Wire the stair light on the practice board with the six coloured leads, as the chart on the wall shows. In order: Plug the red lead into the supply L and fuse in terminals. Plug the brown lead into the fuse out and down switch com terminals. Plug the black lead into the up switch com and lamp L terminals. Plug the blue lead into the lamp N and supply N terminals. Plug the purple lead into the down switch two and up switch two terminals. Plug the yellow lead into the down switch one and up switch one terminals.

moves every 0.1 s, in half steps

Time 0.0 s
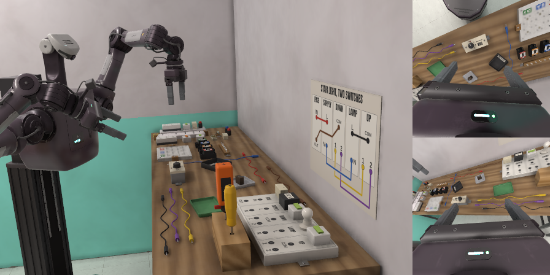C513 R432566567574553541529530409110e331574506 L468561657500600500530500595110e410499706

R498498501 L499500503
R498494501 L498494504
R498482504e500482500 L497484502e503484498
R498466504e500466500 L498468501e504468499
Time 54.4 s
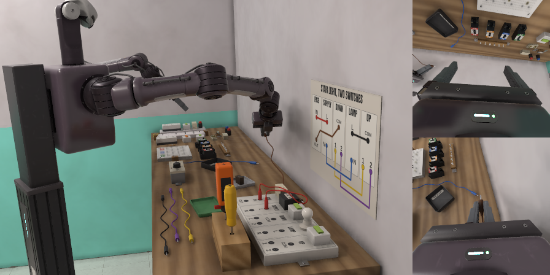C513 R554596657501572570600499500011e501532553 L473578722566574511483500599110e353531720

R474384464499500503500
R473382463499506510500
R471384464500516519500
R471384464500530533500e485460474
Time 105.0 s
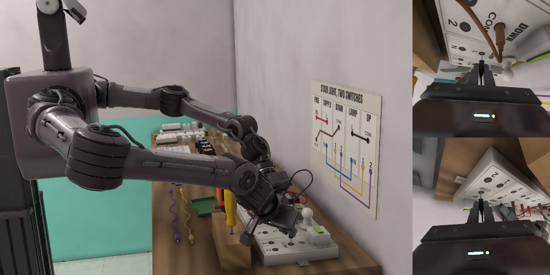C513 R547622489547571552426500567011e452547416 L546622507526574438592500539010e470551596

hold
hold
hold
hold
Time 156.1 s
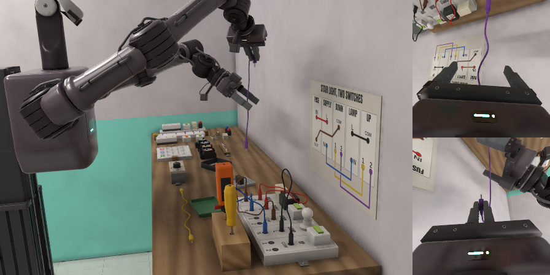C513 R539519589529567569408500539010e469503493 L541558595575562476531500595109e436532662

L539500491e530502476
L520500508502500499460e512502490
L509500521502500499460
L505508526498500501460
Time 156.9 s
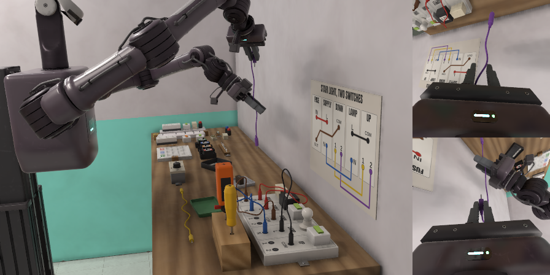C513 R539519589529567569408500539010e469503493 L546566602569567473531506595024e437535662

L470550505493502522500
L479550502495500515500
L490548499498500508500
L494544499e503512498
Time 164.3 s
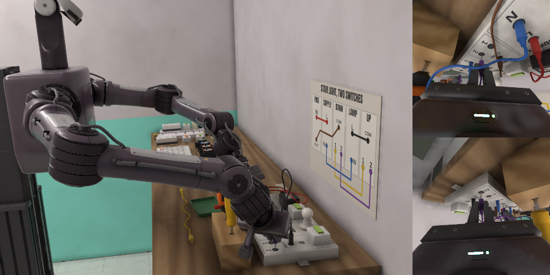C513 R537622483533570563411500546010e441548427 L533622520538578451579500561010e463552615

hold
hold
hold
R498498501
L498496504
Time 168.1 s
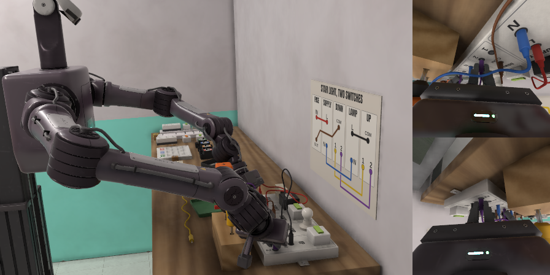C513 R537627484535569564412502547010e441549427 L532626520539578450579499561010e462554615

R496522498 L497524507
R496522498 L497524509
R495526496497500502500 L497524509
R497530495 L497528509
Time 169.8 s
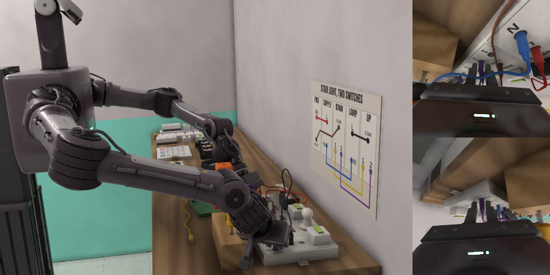C513 R537627484535568565411502546019e441550427 L532627521538579452579499561018e462555615

hold
hold
hold
R496496498 L496494505
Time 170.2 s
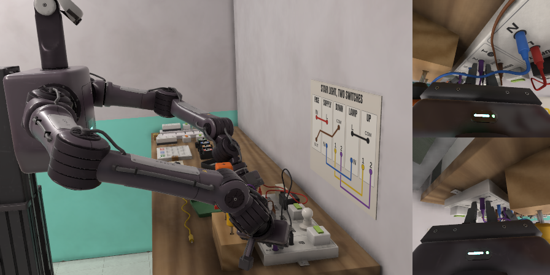C513 R537627483535568565411502546019e441550427 L532627521538579452579499561018e462555615

R490484488 L489480512
R484470479 L483464521
R483460478 L475444531500496500500
R488452482501496497500 L471428536500492500500e494466545
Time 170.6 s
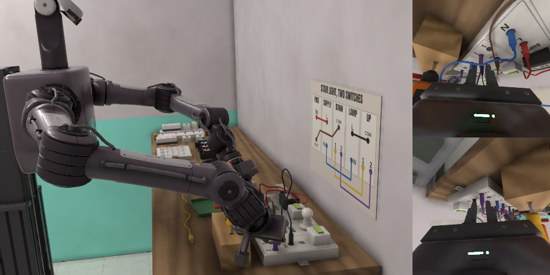C513 R535620479536567565411503546019e437547425 L528617526539579453578499563018e462552621

R504432499495486489500 L476418540501480502500e495460537
R519416518488474482500 L481416544501468502500e496462527
R530402531481460472500 L487426561501462502500e493466533
R532396541477450462500 L494436585500460500540
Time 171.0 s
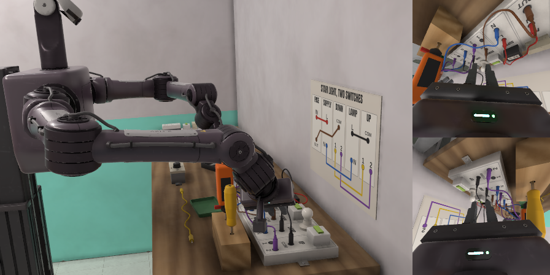C513 R540601482532568566405523523019e440543426 L525600537549579464561499579018e460543630

R526406557477444458500 L498448606499462498540
R516424576477442458500 L500458617498468497540
R504450598479442457500e548470536 L501462621498476497540
R498470616481442457500 L501464621498484497540
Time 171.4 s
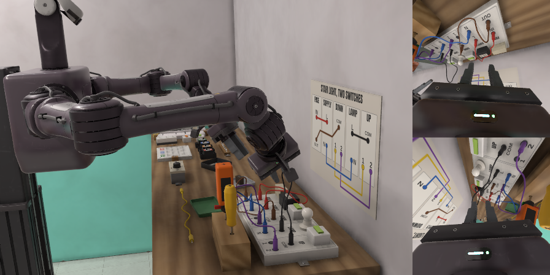C513 R543587501525570567418552476019e450537432 L526591563558577474542499591041e452540645

R493480624483440456500 L500464620497488495540e442488576
R490482626483440456500 L500464620499488496540e437488568
R487482626485442455500e549478556 L500462617498492497540e439490560
R484486625486440454500 L500464617499496498540
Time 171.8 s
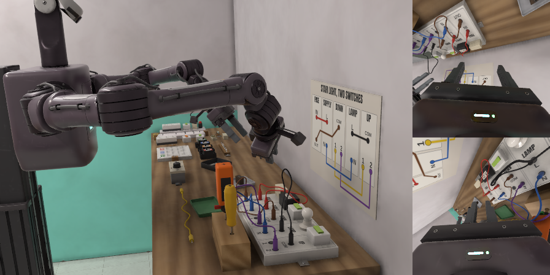C513 R541584528518571568459568439019e460531442 L526583589562575477535500593084e438538661

R468502612487442456500 L498468614500498500533
R452510601490442456503 L501466600
R429532588490440456500 L497478569
R416542579492440455500 L498486540
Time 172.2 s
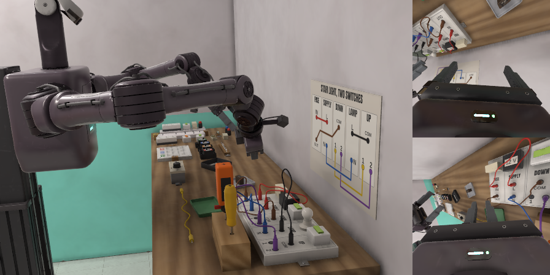C513 R529588551511572568514567427019e465530450 L526578608562575477535500594110e426537669

R410548574495440456500 L498492516
R407548573495440456500
R406548576495438456500e520498534
R408546575496438454500
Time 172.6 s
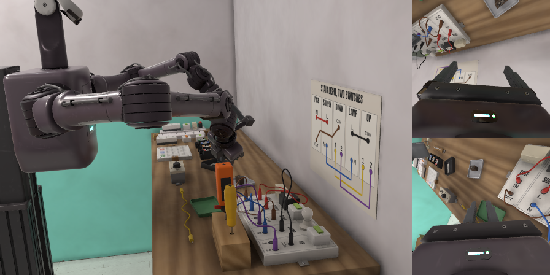C513 R512598565505573568560553440022e468531455 L526577609562575477535500594110e425537670

R410548574499440455500
R412552570500440457500
R419554563502440456500
R425558557502440456500
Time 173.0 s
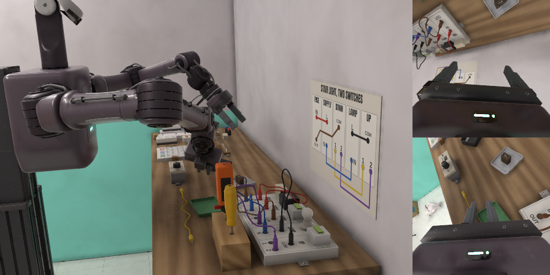C513 R491611583497573568596521482022e474533465 L526577610562575477535500594110e425537670

R429560552502446460500
R432558550504454466500
R439554545503470479500e514524558
R449544539503486491500e510526548
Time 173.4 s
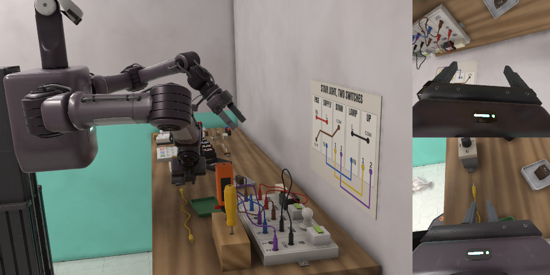C513 R477624594492573568599501511022e477537478 L526577610562575477535500594110e425537670

R465528523
R482514509
R494504502
hold
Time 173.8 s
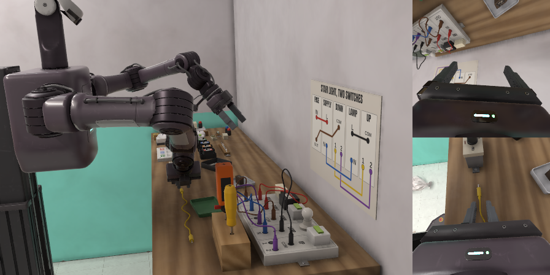C513 R474627597492572569599500512022e478541482 L526577609562575477535500594110e425537670

hold
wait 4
R501498494499500498500 L499500496
L498500494
hold
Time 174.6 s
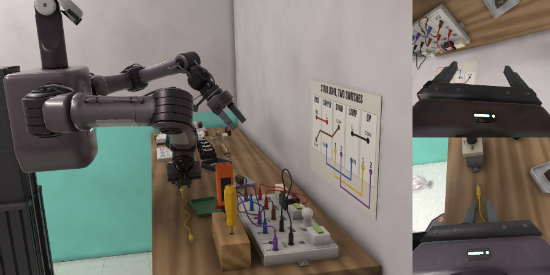C513 R474627596492573568599500512022e478540482 L527577609562575477535500594110e425537669

hold
hold
R497502502
R495506511
R490514525501500502500
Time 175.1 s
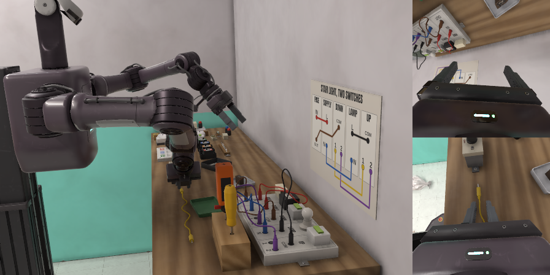C513 R474628597492573568599500512022e478541483 L526577609562575477535500594110e426537669

R486522538503498501500
R486526540 L499498498
R489526538
R491522530
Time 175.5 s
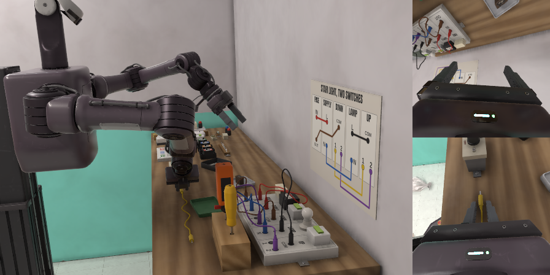C513 R472633606491572569599500513022e478546492 L527577609562575477535500594110e426537669

R493518519
R498510508
hold
R499498498501500502500
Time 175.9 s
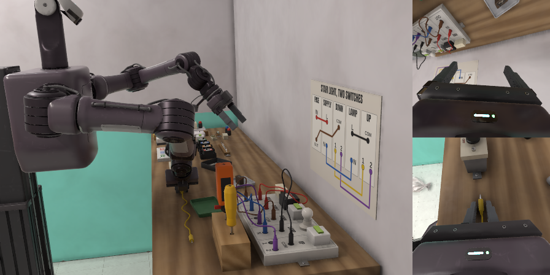C513 R471636609491572569599500513022e478549495 L527577609562575477535500594110e426537669

R499498498501500502478
R499498498
hold
hold
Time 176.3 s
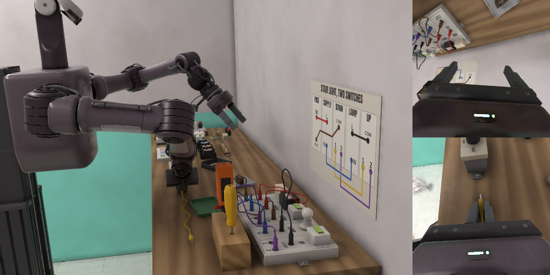C513 R471636609491572569599501513011e478549495 L527577609562575477535500594110e426537669

hold
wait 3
R499490498
R498476497
R498448494
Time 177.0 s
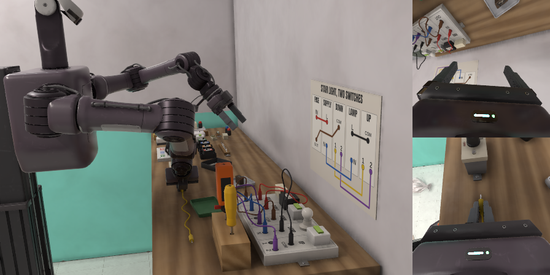C513 R471634609491572569599501513010e478548494 L527577609562575477535500594110e426537669

R500420486
R504398462
R508390435e494424422
R513392410
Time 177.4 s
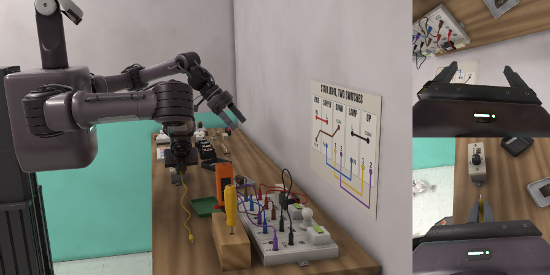C513 R472613601491572569599500512010e478534483 L527577609562575477535500594110e426537669

R514398395
R514404387
R514406390
R514406390
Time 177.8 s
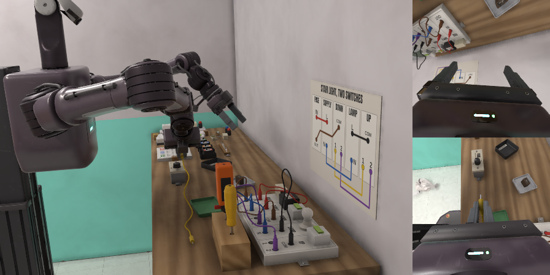C513 R476592578491572569599500512010e468522458 L527577609562575477535500594110e426537669

R516406389e423468402
R517406388499504506500e418478408
R516406389498512511500e418492420
R516406389497528524500e420502430
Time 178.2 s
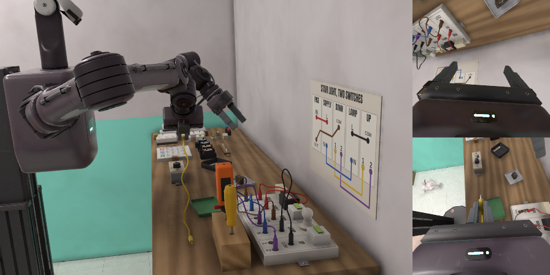C513 R480571554492572569600504508010e450518437 L527577609562575477535500594110e426537669

R517404391497544535500
R517406398495554544500
R517410412496560548500
R517424446497562550500
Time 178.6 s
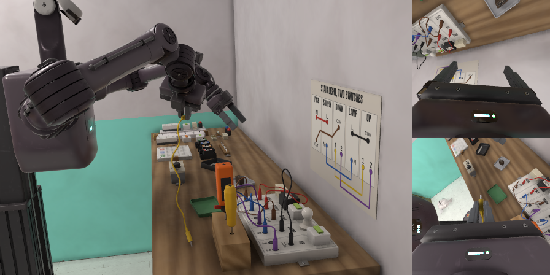C513 R483551532497571570590533470010e436521426 L526577609562575477535499594110e426537669

R516442480499562549500
R524454511500560548500
R534456533503560548500e529468526
R545458550504562550500
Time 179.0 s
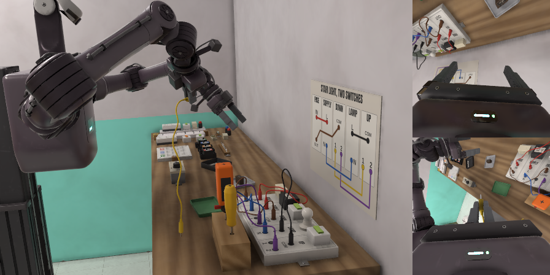C513 R489540533503571570550560437010e438517429 L527577609562575477535499594110e426537669

R554458560505562547500
R563460571505562547500
R572460580508562548500
R576460582510560548500
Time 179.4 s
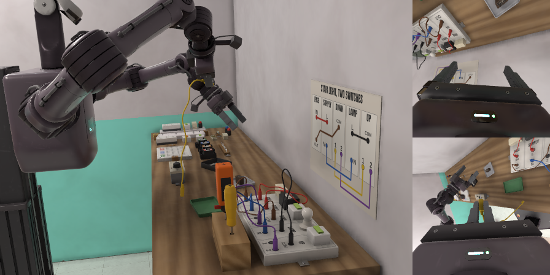C513 R501532546509571570500570429010e451508442 L527577609562575477535499594110e426537669

R574460580512560547500
R568460575511562546500e545470590
R561462567512560547500e536474587 L496496498
R552466554514560546500 L493490493499502498500
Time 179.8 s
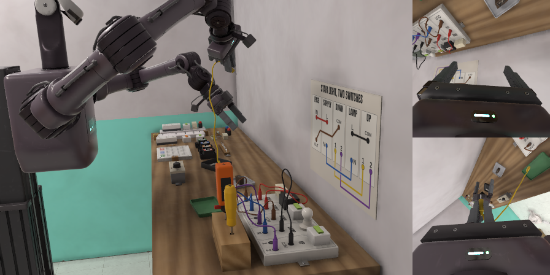C513 R519523565516570570439563451010e461502461 L527577609562575477535500594110e426537669

R542474542516560547500 L487482484498506497500
R528484527516560547500 L476468468497510492500
R517492515516560547500 L465452451495514489500e487490506
R508494504519558547500 L460440443492516488500e484488508
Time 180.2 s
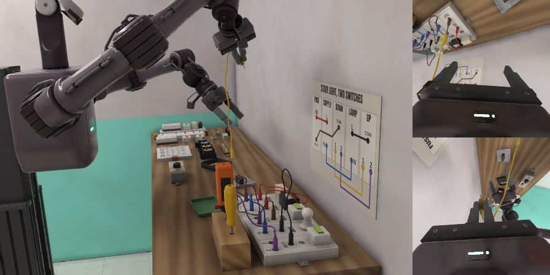C513 R527520572523569569408538493010e465502471 L522571603564571471541500591110e423536671

R502496499521556546500 L458438439492518488500
R501498497519552543500 L460442443494518487500
R501498497516544535500 L467450450494514487500
R499500498510528522500 L477466465494510492500
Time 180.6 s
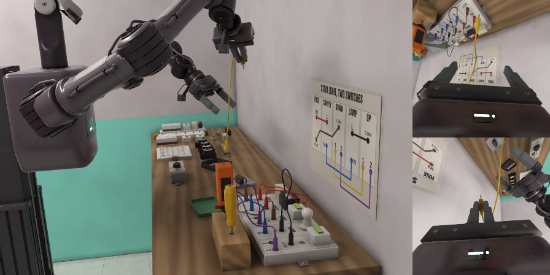C513 R527519573528567569406506533010e468506471 L514559591566563460552500585110e420534672

R498498497507512510500 L485482481498506497500
R496498498502504503500 L493490493
hold
R497500499500500500500
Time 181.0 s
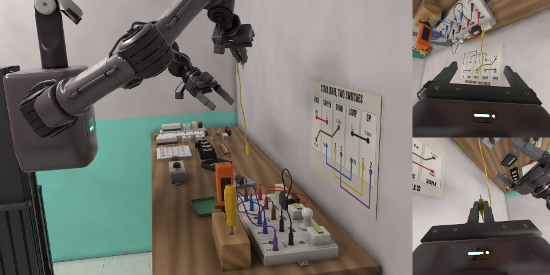C513 R527519573529567569408500539009e468506471 L512556589566562457554500584110e420534672

hold
hold
R498498497
hold
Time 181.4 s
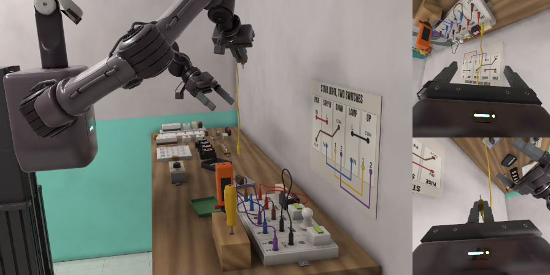C513 R528519573529567569408500539010e468506471 L512556589566562457554500584110e420534672

hold
hold
hold
hold
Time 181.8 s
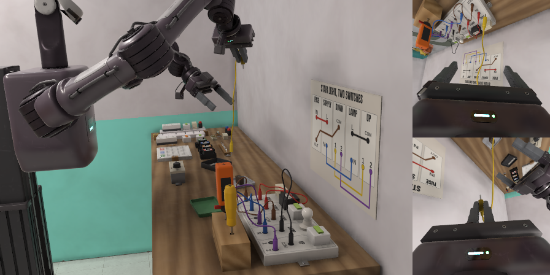C513 R528519573529567569408500539010e468506471 L512556589566562457554500584110e420534672

hold
hold
hold
hold
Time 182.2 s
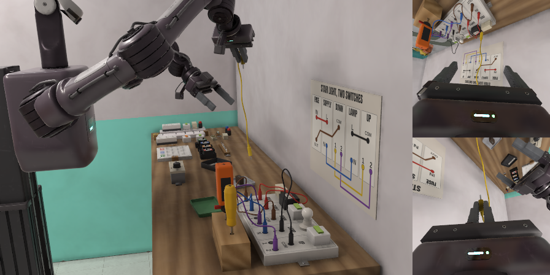C513 R528519573529567569408500539010e468506471 L512556589566562457554500584110e420534672

hold
hold
hold
hold
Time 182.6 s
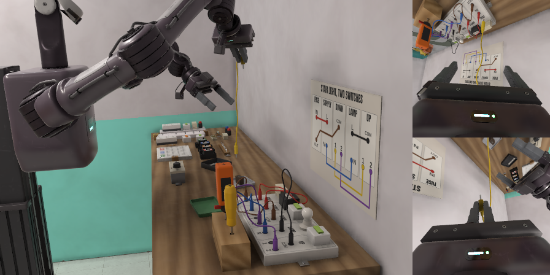C513 R528519573529567569408500539010e468506471 L512556589566562457554500584110e420534672

hold
hold
hold
hold
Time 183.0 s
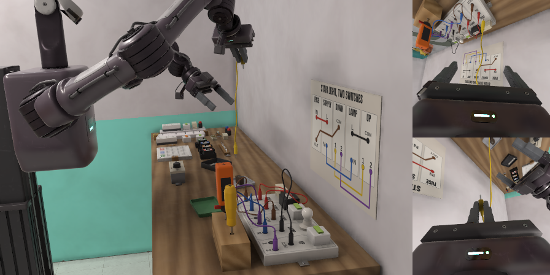C513 R528519573529567569408500539010e468506471 L512556589566562457554500584110e420534672

hold
hold
hold
hold
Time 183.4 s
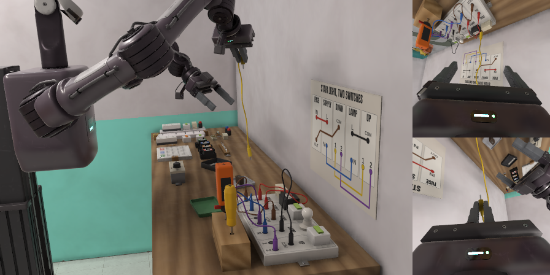C513 R528519573529567569408500539010e468506471 L512556589566562457554500584110e420534672

hold
hold
hold
hold
